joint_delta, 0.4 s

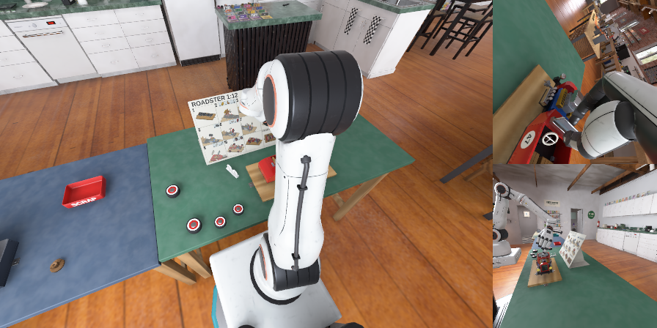R joints 14 13 117 -75 89 72, 412 -264 135, -41 -7 -91, -8 -99 11, 2, tips 21 50 177, 23 84 178, 9 62 95, -15 59 84, -32 58 76. Torso joints 524. Base. Camera 10 126 733, 56 -24 -79, -39 -92 0

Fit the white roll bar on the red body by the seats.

R486476481509549480508t500492500i499507500m500500509r500499509l502498508
